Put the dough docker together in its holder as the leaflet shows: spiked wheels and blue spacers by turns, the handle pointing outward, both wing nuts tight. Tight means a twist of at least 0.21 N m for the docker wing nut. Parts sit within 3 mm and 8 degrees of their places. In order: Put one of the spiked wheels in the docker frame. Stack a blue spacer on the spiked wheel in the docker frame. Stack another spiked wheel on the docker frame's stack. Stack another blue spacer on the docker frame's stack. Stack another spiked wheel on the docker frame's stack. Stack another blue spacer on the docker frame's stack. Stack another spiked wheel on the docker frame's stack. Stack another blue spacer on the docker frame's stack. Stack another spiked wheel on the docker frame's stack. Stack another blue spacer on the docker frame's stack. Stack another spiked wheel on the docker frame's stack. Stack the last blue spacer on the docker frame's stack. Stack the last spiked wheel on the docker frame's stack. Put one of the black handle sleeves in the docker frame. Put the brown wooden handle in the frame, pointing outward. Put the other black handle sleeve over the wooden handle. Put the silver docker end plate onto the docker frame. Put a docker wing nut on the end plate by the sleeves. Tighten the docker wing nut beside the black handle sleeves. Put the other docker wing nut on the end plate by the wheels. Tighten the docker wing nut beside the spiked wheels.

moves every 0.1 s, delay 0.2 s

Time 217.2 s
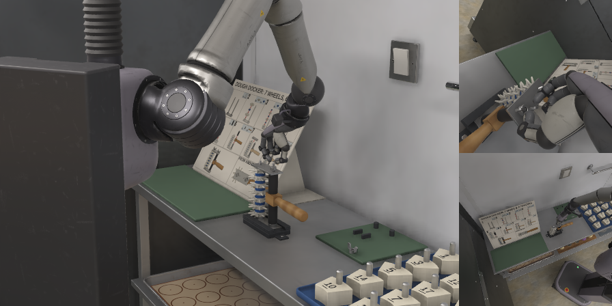C515 R531609626502600497440503580008t515525590i515554592m506536562r491534555e521507570

hold
Re511502491
Re520504483
Re527506478
Re527508477
Re526510478
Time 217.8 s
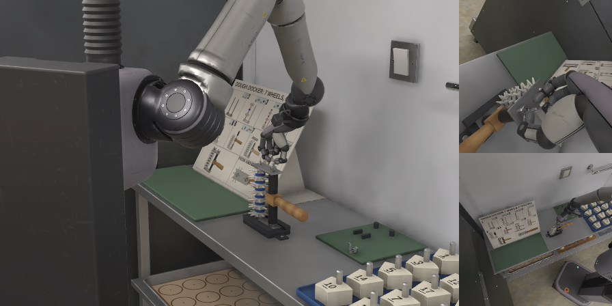C515 R531609626502600497440503580008t515525590i515554592m506536562r491534555e524508568

R499501501500507500500e521509479
R499505501500529500500
R499508501500553500500
R499506499500570500500
R499503498500576500500
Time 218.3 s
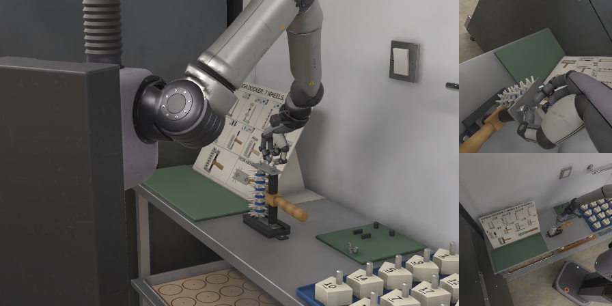C515 R531609626501600497448503585008t515525590i515554592m506536562r491534555e533511560

R499501497499578499500
R499501497499579499500i500499500e478492526
R499501497499579499500
R498500498499579500500
R497500498500579500500
